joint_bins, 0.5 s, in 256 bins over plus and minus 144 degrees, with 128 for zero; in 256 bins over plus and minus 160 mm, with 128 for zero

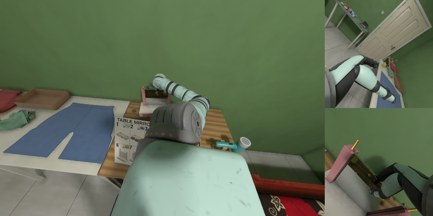R joints -33 54 40 90 49 -72 74, 172 -770 204, 3 -12 -99, 23 -97 12, 23, tips 13 21 104, 18 57 105, 3 57 105. L joints -1 24 -17 141 27 -56 131, 406 108 363, 48 -88 1, -84 -46 29, 81, tips 13 10 103, 18 -89 104, 3 -89 105. Torso joints 329. Base. Head -80 45. Camera 28 -82 722, 9 -70 -71, -98 -17 5

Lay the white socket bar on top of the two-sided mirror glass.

124 131 134 133 135 121 130 73 128 128 128 128 128 128 128 128 128 128 128 128 128 128 128 128 255 128 128 128 128 128 128 128 128 128 128 128 128 128 128 128
